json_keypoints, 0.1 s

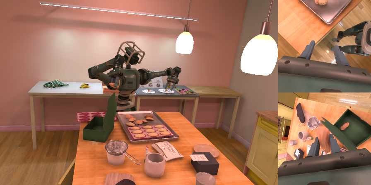R 482 -571 369, 36 -50 -79, -92 -5 -39, 29. L 412 190 229, 0 -55 -84, -100 0 0, 58. Base. Camera 1527 -1468 730, -64 71 -28, 72 69 8
{"right": {"points": [439.0, -511.2, 463.9, 504.7, -569.6, 378.7, 459.8, -572.2, 359.8]}, "left": {"points": [412.1, 255.7, 329.2, 373.2, 190.1, 228.7, 450.8, 190.0, 228.7]}, "base": [0.0, 0.0, 0.000]}

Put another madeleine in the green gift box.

{"right": {"points": [396.3, -542.1, 464.4, 460.5, -604.4, 380.7, 418.0, -598.6, 357.9]}, "left": {"points": [412.1, 255.5, 329.3, 373.2, 190.0, 228.8, 450.8, 189.9, 228.8]}, "base": [-0.1, 0.0, 0.000]}
